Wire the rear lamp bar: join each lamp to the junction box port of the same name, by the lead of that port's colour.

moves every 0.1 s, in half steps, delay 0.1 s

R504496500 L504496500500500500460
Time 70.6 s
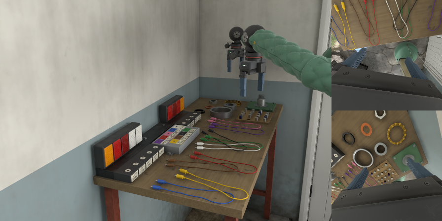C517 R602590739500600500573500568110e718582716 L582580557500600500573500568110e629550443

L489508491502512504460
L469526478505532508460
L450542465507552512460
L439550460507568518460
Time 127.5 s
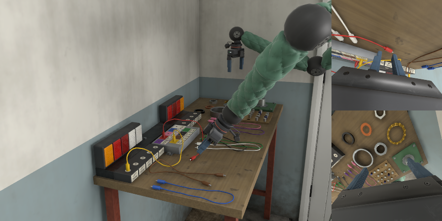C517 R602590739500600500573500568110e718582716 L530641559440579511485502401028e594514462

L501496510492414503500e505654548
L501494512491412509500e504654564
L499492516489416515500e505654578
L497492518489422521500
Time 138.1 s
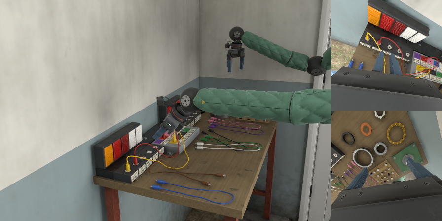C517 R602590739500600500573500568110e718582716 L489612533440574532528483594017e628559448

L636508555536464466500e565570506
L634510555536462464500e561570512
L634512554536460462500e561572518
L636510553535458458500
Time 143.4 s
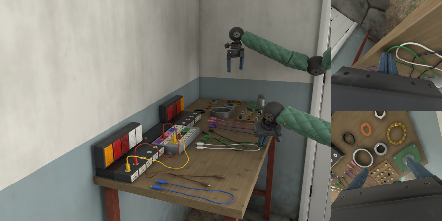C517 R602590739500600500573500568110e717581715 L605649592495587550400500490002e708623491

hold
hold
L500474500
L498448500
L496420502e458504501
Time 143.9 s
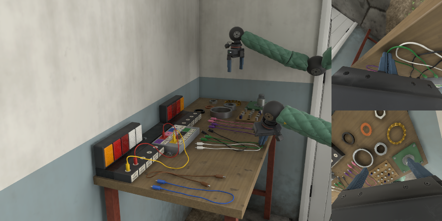C517 R602590739500600500573500568110e717581715 L604648592495587550400500490002e707623491

L496404502500502500500e444504500
L494390502500512500500
L494388502500526500500
L492394503500544500500
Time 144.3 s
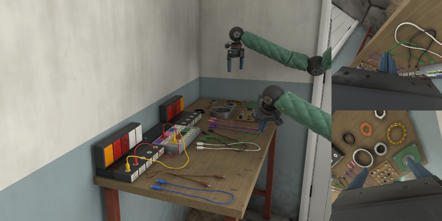C517 R602590739500600500573500568110e717581715 L603629593497587550400500493002e698623490

L492406501500556500500
L490414499500560500500
L490426499500556498500e363460485
L490434501502552498500e361436463
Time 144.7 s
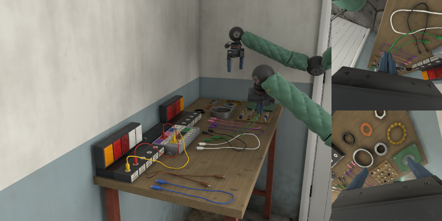C517 R602590739500600500573500568110e717581715 L601610593514587548404500529002e672618486

L492444501502546500500e360410441
L492450499500544500500e361392433
L492456497500540500500e370386444
L490454497500542500500e373374450
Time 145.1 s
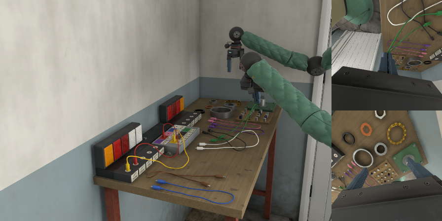C517 R602590739500600500573500568110e718582715 L598598593530587540420500560001e645601474

L492456499500540500500e381370462
L490454499500540500500e390378479
L490456499502540498500e401388492
L490454499502542498500e408392502
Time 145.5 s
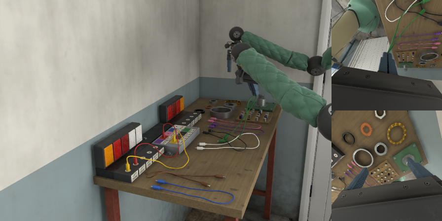C517 R602590739500600500573500568110e718582716 L595589593540587529441500581001e621575465

L492454497500542500500e421410513
L492454495500542500500e427408517
L494454494500542500500e431408518
L492454493500542500500e435404522
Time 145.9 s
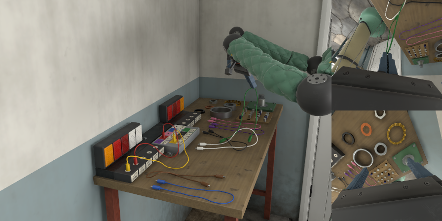C517 R602590739500600500573500568110e718582716 L592579592548587514472500596001e601548465

L493456492500540500500e448432527
L493454492500540500500e454444531
L495454490500540500500e460458533
L495450486500542500500e466466530
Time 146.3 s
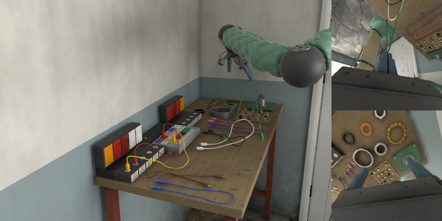C517 R602590739500600500573500568110e718582716 L591572591550587501497500600001e594536468

L495450480500544500500e472476530
L490450467500550500500e477468520
L485456449500556500500e485464511
L480476431500560500500e497462492
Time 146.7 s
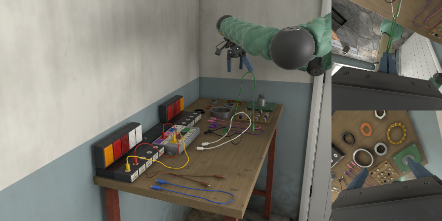C517 R602590739500600500573500568110e718582716 L588562587548587485530500595001e588523471

L473496418500560500500
L462518410500552500500
L450534407500542500500
L443552418500524500500
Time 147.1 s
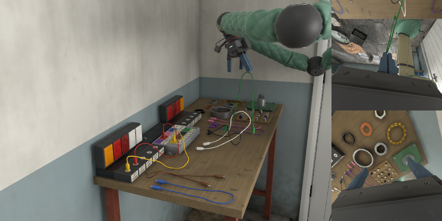C517 R602590739500600500573500568110e718582716 L582561571538587467566500575001e591508465

L437566430
L436576438
L436578440
L440580440
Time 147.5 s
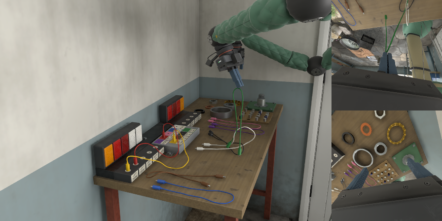C517 R602590739500600500573500568110e718582716 L569575555535586463573499568001e594493461

L442582442
L442584442
L442586442
L440584444
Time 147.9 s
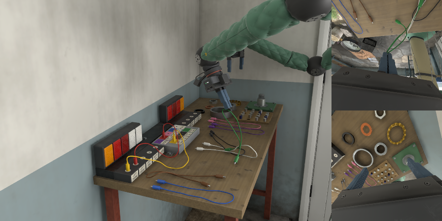C517 R602590739500600500573500568110e718582716 L555593543535586463573499568001e594494461

L442584444
L442584444
L440582444
L442584444
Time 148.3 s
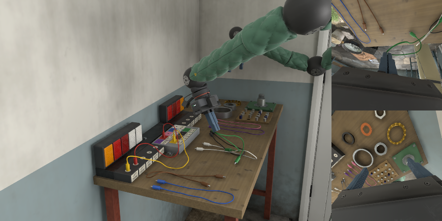C517 R602590739500600500573500568110e718582716 L542611531535586463573499568001e593502462

L442584444
L442584444
L445580447
L451572453
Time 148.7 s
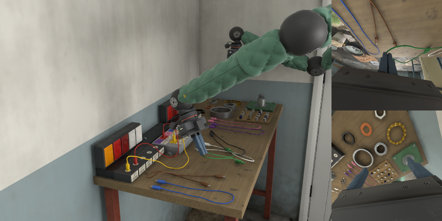C517 R602590739500600500573500568110e718582716 L528632517535586463573499568001e592521465

L457560461
L468544470
L479530479500500502527
L489514489
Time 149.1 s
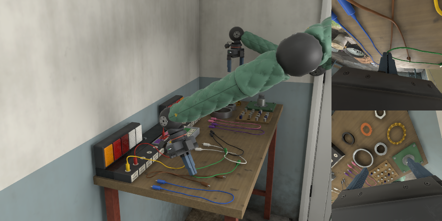C517 R602590739500600500573500568110e718582716 L520643510535586464573499568001e592530468

hold
hold
hold
hold
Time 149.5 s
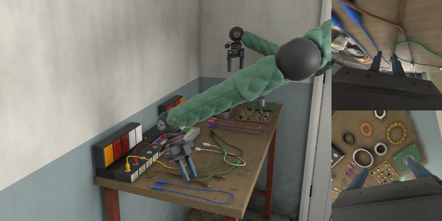C517 R602590739500600500573500568110e718582716 L518646508535586464573499568028e592532469

hold
hold
L504464500500500502500
L506430502502494504500
L518408507507470510500
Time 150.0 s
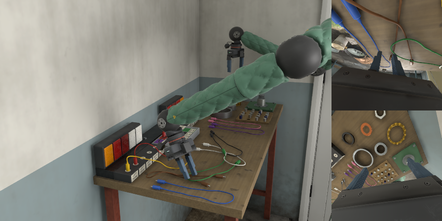C517 R602590739500600500573500568110e718582716 L518642509534587464573500568028e592531468

L539408518511444513500
L558424528513428515500
L574446535515418513500
L583470541516414507500
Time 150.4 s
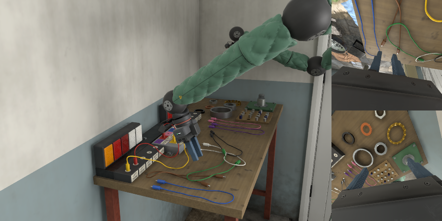C517 R602590739500600500573500568110e718582716 L527626513536592484540500592028e593505462

L583486543516414501500
L583494543516412493500
L583494541517410487500
L581498541517414483500
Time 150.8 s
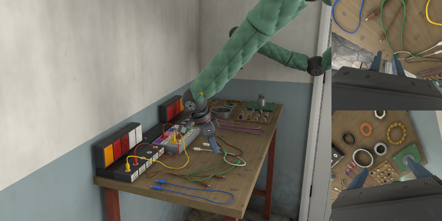C517 R602590739500600500573500568110e718582716 L544623522536592516480490597028e595481462

L583502543519416477500
L579516545518420473500
L571528544518428471500
L546528533513450477500
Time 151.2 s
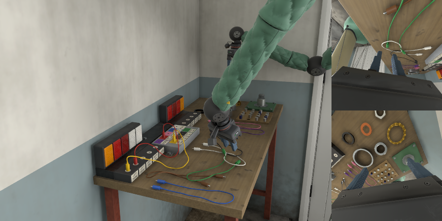C517 R602590739500600500573500568110e718582716 L559626531532582547428489568028e598474460

L521518519507474486500e499544490
L509512509503486492500e501544488
L508512507504488494500e503542488
L508512507504490494500e503544488
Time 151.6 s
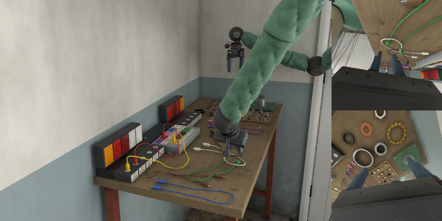C517 R602590739500600500573500568110e718582716 L564630535529576558415494552028e599480457

L510512505504490494500e503550488
L508510505504490494500e507544486
L508514507504488494500e505548488
L507516508504490494500e501548492
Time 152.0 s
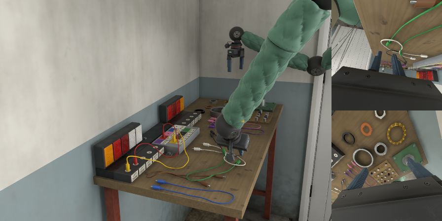C517 R602590739500600500573500568110e718582716 L565634536528573562411497545028e601486454

L505514510502492496500e500540496
L507520510502494496500e496542500
L507520508502494496500e496546498
L504512506502494498500e494532504
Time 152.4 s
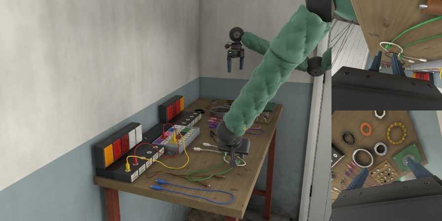C517 R602590739500600500573500568110e718582716 L566638538528571565408499540028e603493452

L504512504e490530507
L506510504
hold
hold
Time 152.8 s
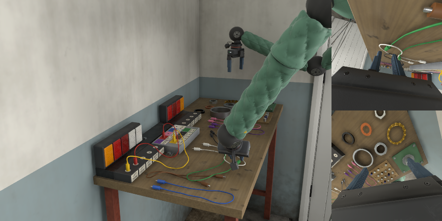C517 R602590739500600500573500568110e718582716 L566640539527571566407500538028e603497451

hold
L502498502500502500492
L505504508500514500500
L505512518500526500500
L505516522500532500500
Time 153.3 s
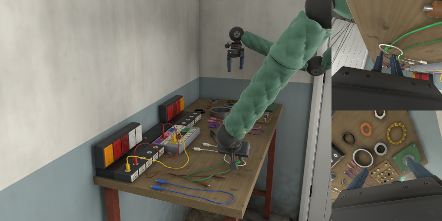C517 R602590739500600500573500568110e718582716 L566641540529571565409500541020e602498452

L508518524500532500500
L511520521500522500500
L515524519
L513520509
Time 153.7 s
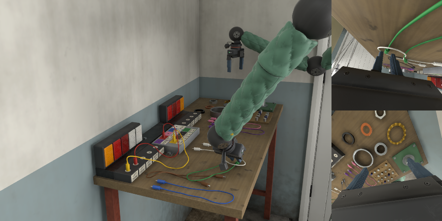C517 R602590739500600500573500568110e718582716 L567645544542570557419500559020e597504458

L508512505
hold
L504498500
L504496500500500500480
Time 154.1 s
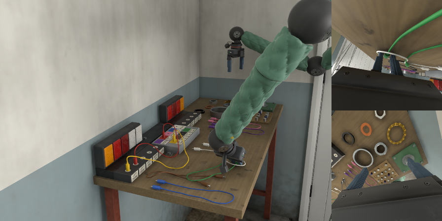C517 R602590739500600500573500568110e718582716 L568649546542570557420500559020e596507459

hold
L502496500
hold
hold
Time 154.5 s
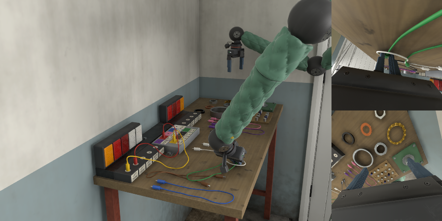C517 R602590739500600500573500568110e718582716 L568649546542570557420500560013e596507459

hold
L502462500500500502500
L502426502502502506500
L503392508509512519500
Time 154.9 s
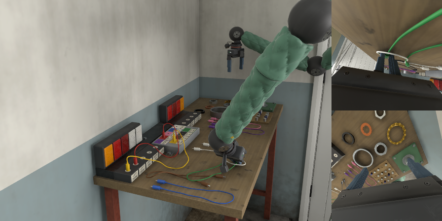C517 R602590739500600500573500568110e718582716 L568647546542570557420500560013e596505458

L505380518518522535500
L506372528523532549500e549448455
L508374538526538556500
L507376546526542564500
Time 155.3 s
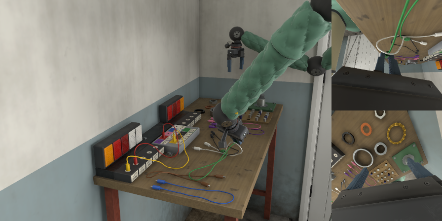C517 R602590739500600500573500568110e718582716 L569624549534573559431476569013e607492448

L509386548522544567500
L507386550520546569500
L507388548517546571500
L507384542513548573500
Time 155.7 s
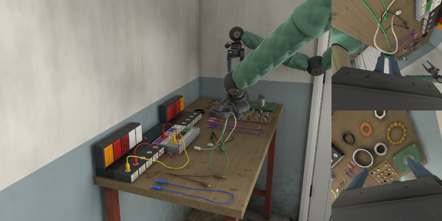C517 R602590739500600500573500568110e718581716 L570600559518576563476441577013e618482440

L508384538511548573500
L506382530507546574500e541486479
L504382524503546572500e539486479
L501374518497546572500e539486481
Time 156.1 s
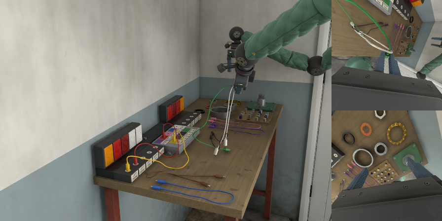C517 R602590739500600500573500568110e718582716 L570576567499576565536439571013e629476434

L501374514495542570500
L499366512492542569500
L501362508490538563500
L503362508489530549500
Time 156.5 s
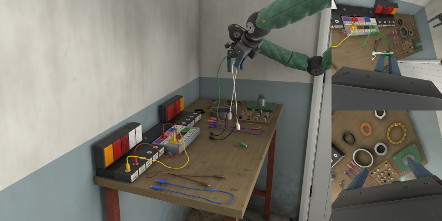C517 R602590739500600500573500568110e718582716 L570550570481573565580473554013e641471429

L503356510490522537500e512510493
L508358526495512520500e486518501
L515368543e457520515
L527402578
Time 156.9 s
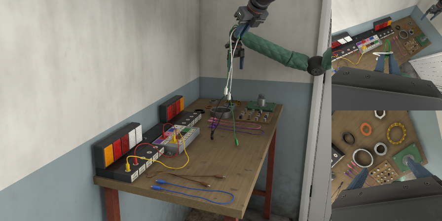C517 R602590739500600500573500568110e718582716 L570521573472572564592500540013e646471427

L537448610
L542500630
L544542625
L548570615
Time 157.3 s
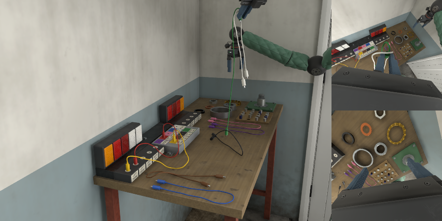C517 R602590739500600500573500568110e717581716 L576509593472572564592501540013e626475437

L547586603
L544594593
L540602588
L527612576
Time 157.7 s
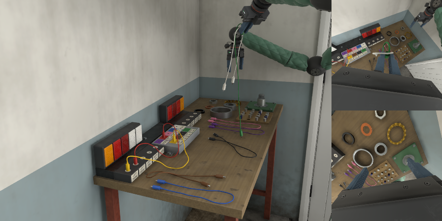C517 R602590739500600500573500568110e718582716 L584527616472571564592500540013e601490454

L516624567
L499632548
L488636529
L475634510
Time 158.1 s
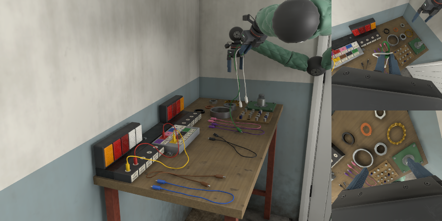C517 R602590739500600500573500568110e718582716 L586553630472571564592500540013e588509470

L468638498e493540516
L461636492
L460632495
L458634495
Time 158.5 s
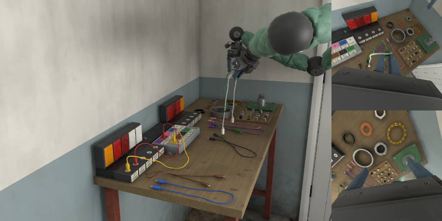C517 R602590739500600500573500568110e718582716 L579582631472571565592500540013e586517472

L449632493
L431618490
L413600488
L393580485
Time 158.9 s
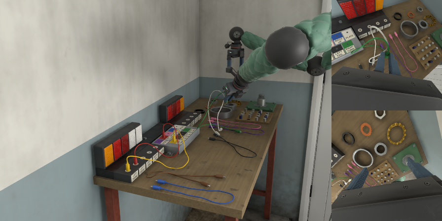C517 R602590739500600500573500568110e718582716 L568609630472571565592500540013e586526476

L379560484e486520531
L371538484
L373524486
L389520487
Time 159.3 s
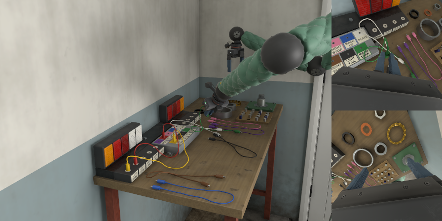C517 R602590739500600500573500568110e718582716 L543624627472571565592500540013e584530480

L409520490
L439526492
L470530496
L490524497
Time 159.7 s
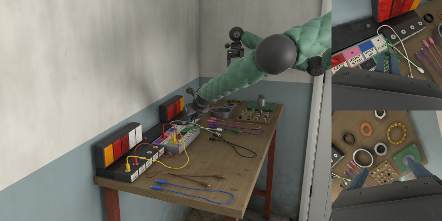C517 R602590739500600500573500568110e718582716 L523629625472571565592500540013e582531485

L500510498
L504502500
hold
hold
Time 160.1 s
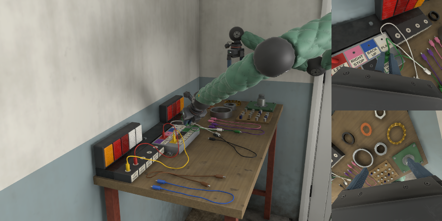C517 R602590739500600500573500568110e718582716 L520633624472571564592500540013e581533486

hold
L504506502
L504514502
L506516502
L504514500
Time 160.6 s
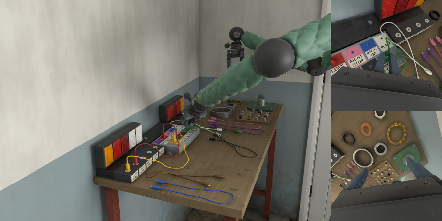C517 R602590739500600500573500568110e718582716 L520635625472571564592500540013e581534487

L504514500
L506516502
L504522504
L504528504
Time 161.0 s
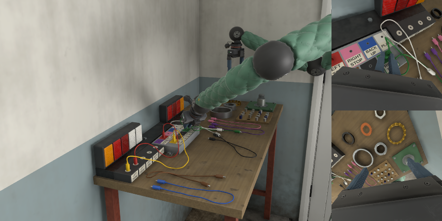C517 R602590739500600500573500568110e718582716 L520638625472571565592500540013e581536488

L504528504
L504522504498500498500
L506510502
L506502500
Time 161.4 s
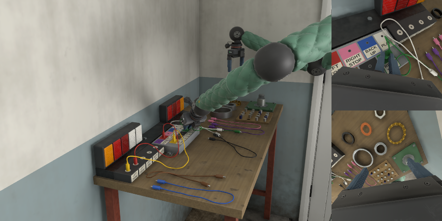C517 R602590739500600500573500568110e718581715 L520639625471570566592500540013e581537489

L506500500
hold
hold
hold
